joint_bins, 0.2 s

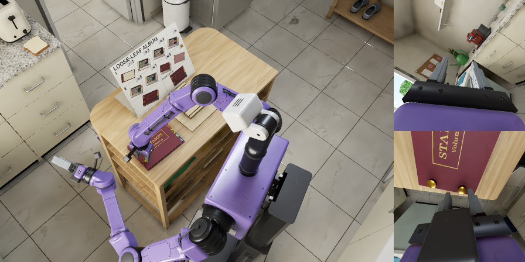R joints 127 -14 29 85 -11 -50 145, 502 10 68, 3 1 -100, -100 -8 -3, 40. L joints 49 39 118 86 146 -55 -131, 738 238 211, 98 10 20, 22 -30 -93, 52. Torso joints 796. Base. Camera 18 495 1453, 21 -45 -87, -88 -47 3

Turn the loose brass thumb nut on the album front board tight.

139 131 129 136 116 145 115 108 128 128 128 128 128 128 128 141 128 128 128 128
